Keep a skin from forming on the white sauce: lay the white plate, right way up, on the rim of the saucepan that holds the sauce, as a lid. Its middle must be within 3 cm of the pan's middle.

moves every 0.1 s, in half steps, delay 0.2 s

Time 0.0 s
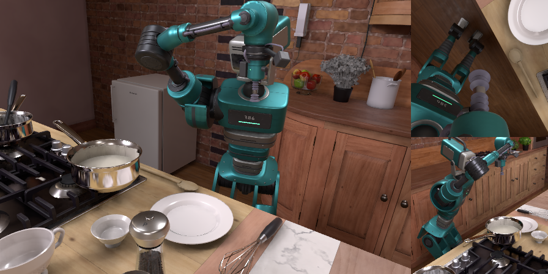C521 R532544427506600499421504439040e468519455

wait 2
R499502499496500498500
R499504496492500497500
R496506493487498498500
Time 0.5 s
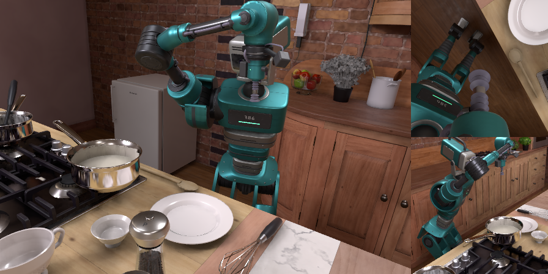C521 R532544427506600499421504439040e468519455

R493512490482498498500
R490518490476498495500
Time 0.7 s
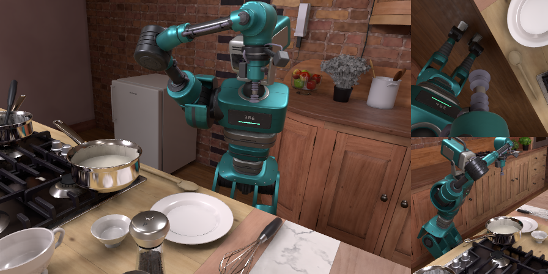C521 R532544427507600496421503438040e467519456

R486524488473498495500
R482532484470498495500
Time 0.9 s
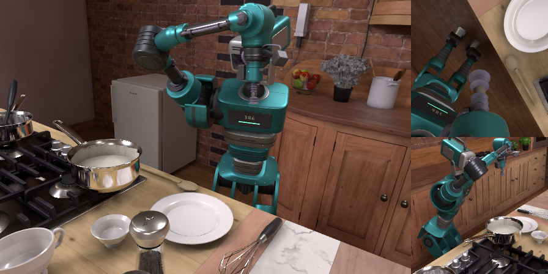C521 R531545426507599490422499438040e466520457

R476542481470496495500
R468552481470496498500
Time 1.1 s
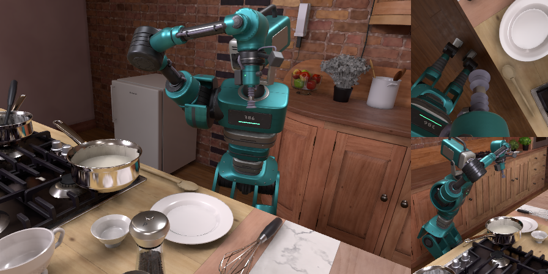C521 R530548424509597479422494437040e462521458

R459564481470496501500
R454574480474496502500
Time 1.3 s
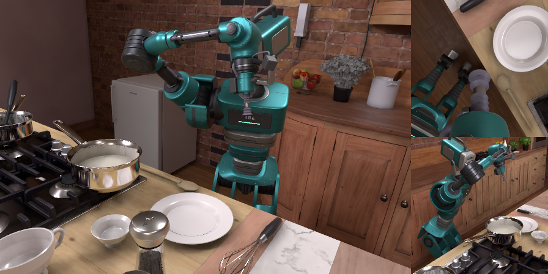C521 R527553422511594468423488437040e457523460

R451580480480498505500e456534517
R450582482484498507500e463534516
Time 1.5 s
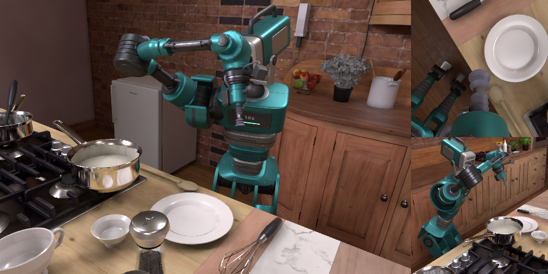C521 R524558421512591460424483438040e451526462

R451582483490498507500e464540512
R448582483496498510500e470538509
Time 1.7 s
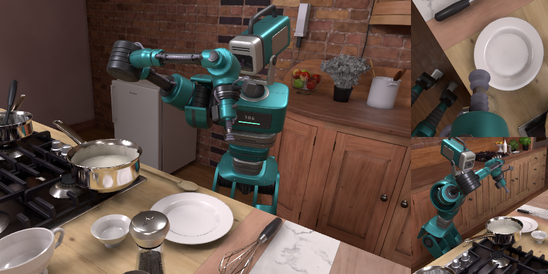C521 R517569418511586451425474439040e446530464

R450578482501500510500
R454572483504500510500
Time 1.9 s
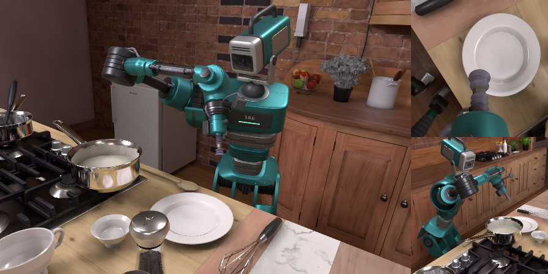C521 R512578416509584447426470440040e442535465

R461562485505500509500
R468550486508500509500
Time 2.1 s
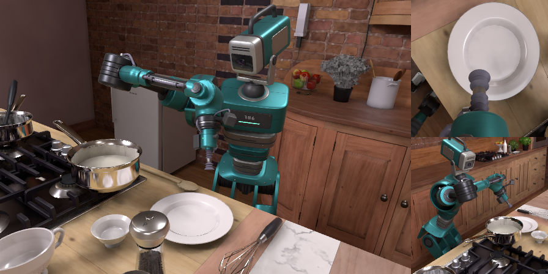C521 R506587414506585447428467439040e440539466

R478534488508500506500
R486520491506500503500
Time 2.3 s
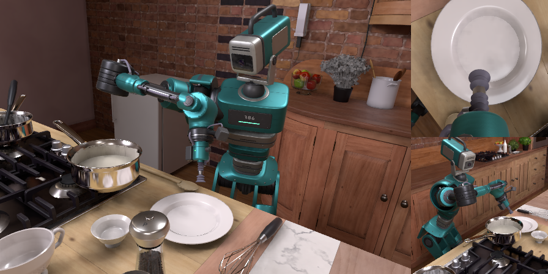C521 R501594412503586449429466438040e438543466

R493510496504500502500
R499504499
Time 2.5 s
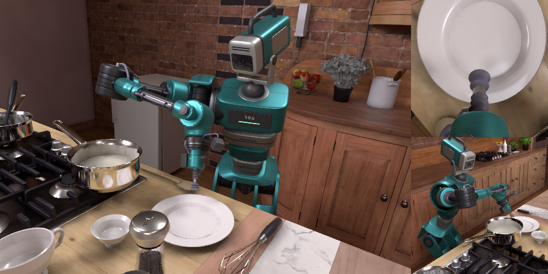C521 R499598411501588452430466437040e437545466

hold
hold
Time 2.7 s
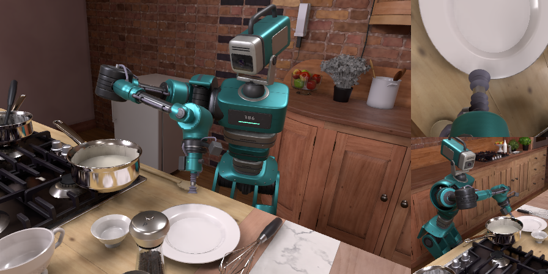C521 R498599410501588453430467437040e437546465

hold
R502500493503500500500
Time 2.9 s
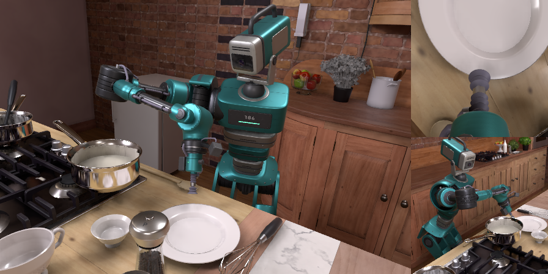C521 R498599410500589454430467437040e437546465

R503500483506498500500
R506504469508498500500
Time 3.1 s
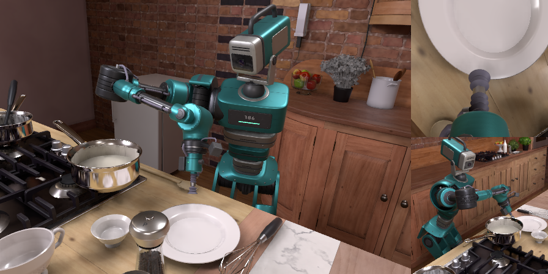C521 R498599410500589454430467436040e437546465

R508510456514498500500
R508524445517498500500e535508458
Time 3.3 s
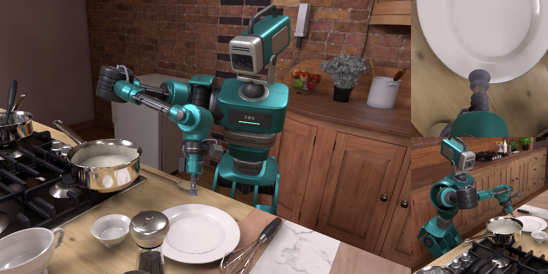C521 R498600408501590456431469435040e438546464

R509536442516498499500e535518456
R507538452510500499500
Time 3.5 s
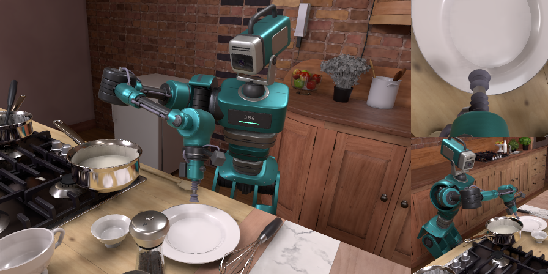C521 R499601402501593462431473433040e441547460

R504536466506500500500
R501530477
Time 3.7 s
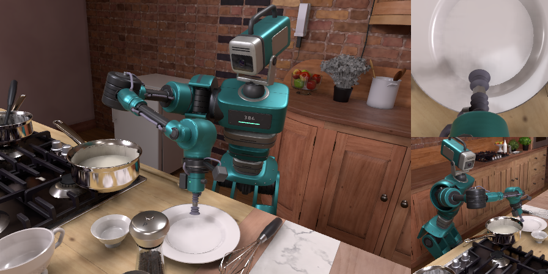C521 R500605396501595467431477431040e445549455

R500522486
R499516490
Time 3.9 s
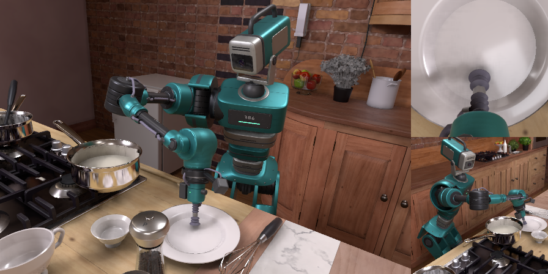C521 R500610393501595469431479430040e448551452

R502514493
R500510497
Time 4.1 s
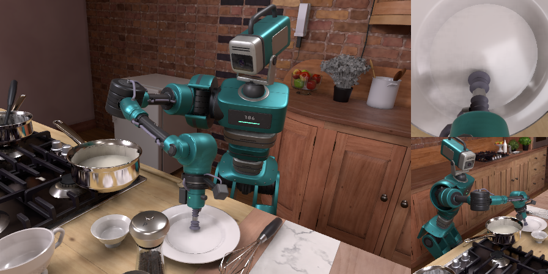C521 R500611391501595469431478431040e448553451

R500506500
R499504501500500500460
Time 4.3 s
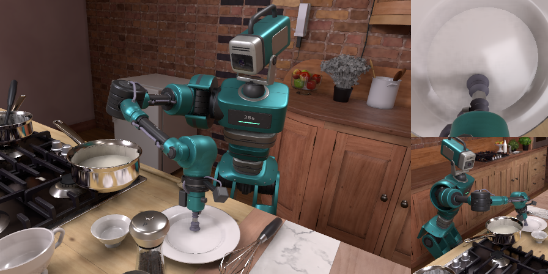C521 R500612390501595469431478431040e449554450

hold
hold
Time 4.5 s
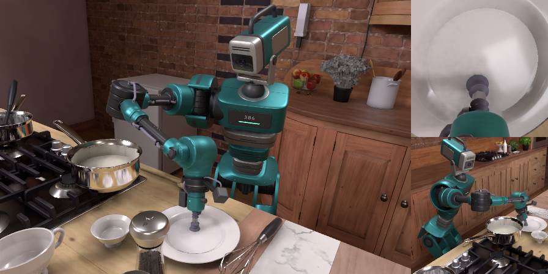C521 R500612390501595469431478431040e449554450

hold
hold
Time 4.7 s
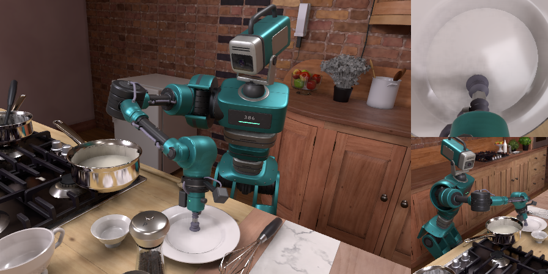C521 R500612390501595469431478431000e449554450

hold
hold
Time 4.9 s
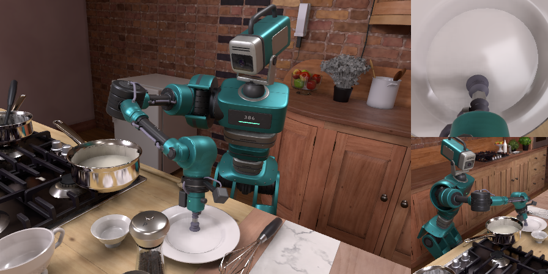C521 R500612390501595469431478431000e449554450

hold
R500498500
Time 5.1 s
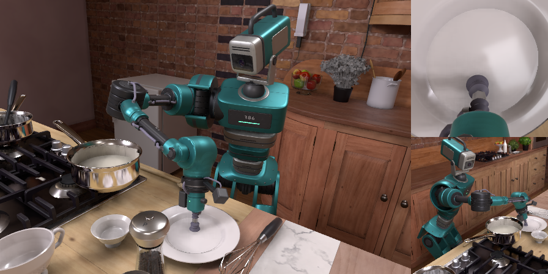C521 R500612390501595470431479430000e449554450

R500490500
R499480501
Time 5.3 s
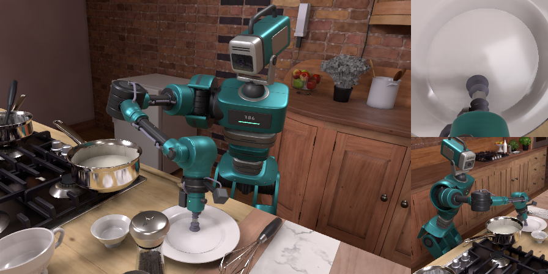C521 R500612390501595470431479430000e449554450

R497472503
R496458504
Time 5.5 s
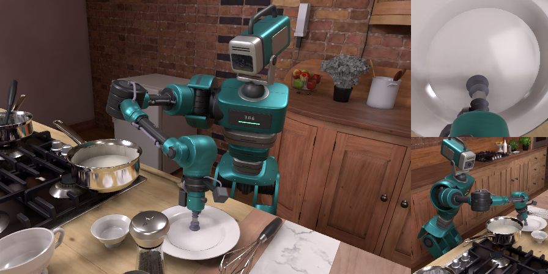C521 R500611390501595470431479430000e449554450

R490442507500502500500
R478426512500506500500
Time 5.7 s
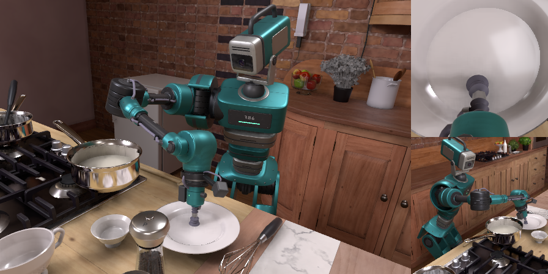C521 R500608391501595469431478430000e448552451

R470416518500508500500
R461416523500510500500e478460538
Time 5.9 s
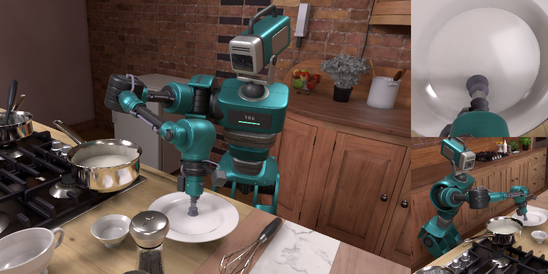C521 R498601392501595470431479431000e448550453

R455418529499512501500e475462543
R447426531499514501500e472472546
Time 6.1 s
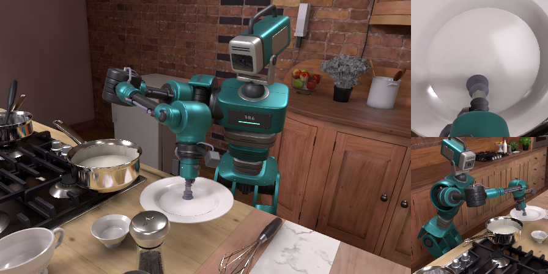C521 R495591394500595470428479434000e445546456

R445436533500516500500e472480546
R451454530500514500500e476484542
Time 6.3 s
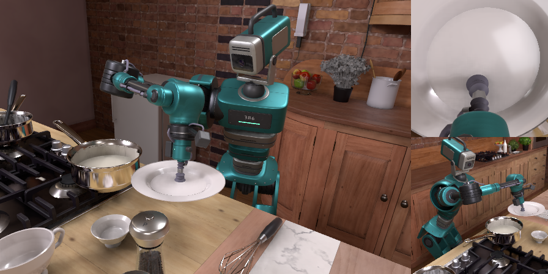C521 R491585396498595470426478436000e443542461

R457466524500512500500
R470480518500508500500
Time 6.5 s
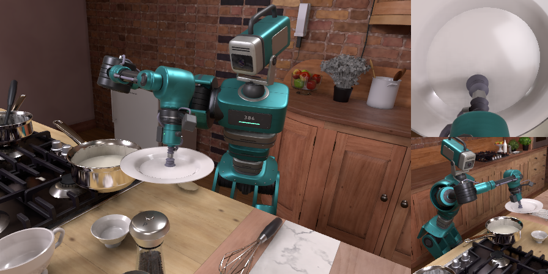C521 R483576401497595470421479442000e439540466

R481488509500506500500
hold
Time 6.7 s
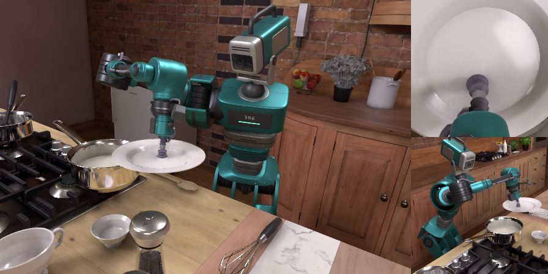C521 R479573404495595470419479445000e437538470

R499498501
hold
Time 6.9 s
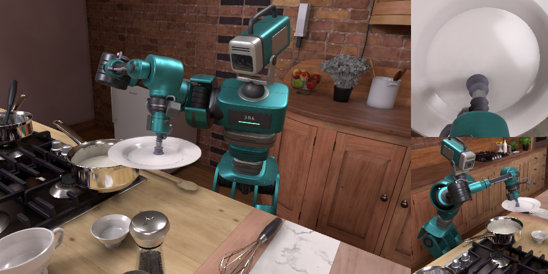C521 R477572404495596471418479447000e436538472

R500498500
R500498500497500500500
R496496504499502501500
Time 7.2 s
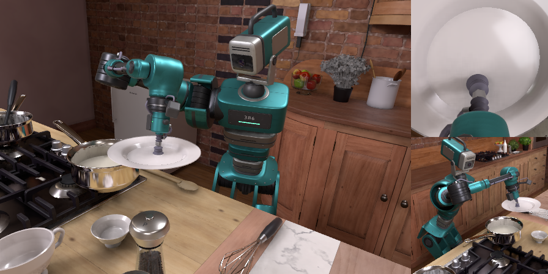C521 R477573405495596471418479447000e436538472

R488494511500504500500
R477494519503508500500
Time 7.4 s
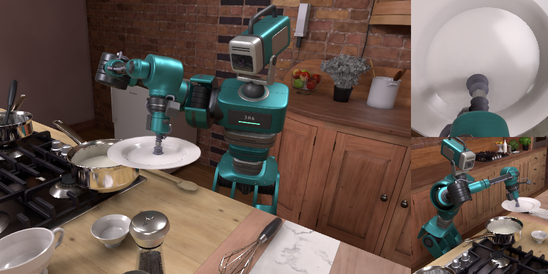C521 R477572405495595470418479447000e436538472

R464492529503514500500
R451490538506518500500
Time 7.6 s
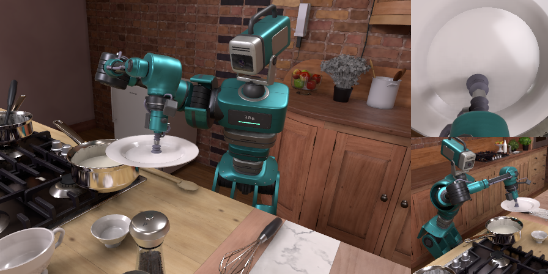C521 R476572406494596471417479448000e435538473

R439490547508522500500
R432494553508524500500
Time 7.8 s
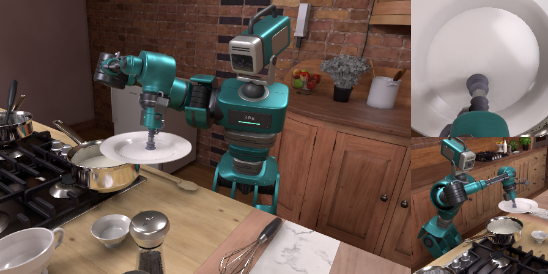C521 R471571410493596473414480453000e433539476

R429498556508526500500
R429504556508524500500
